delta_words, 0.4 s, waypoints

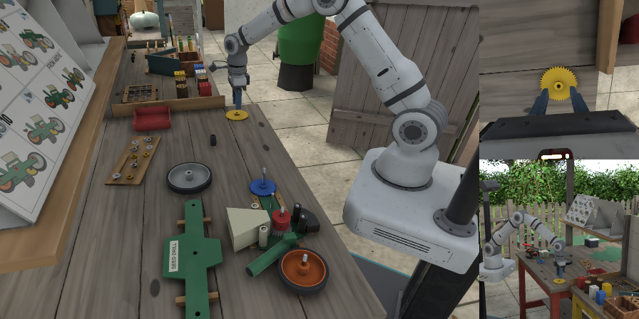R -10 516 1113, 0 100 0, -22 0 98, 42. Base. Camera 568, 0 57 82, 100 0 0

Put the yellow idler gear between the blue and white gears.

R down 3 near 1 tipaway 0 close 1 B500500500
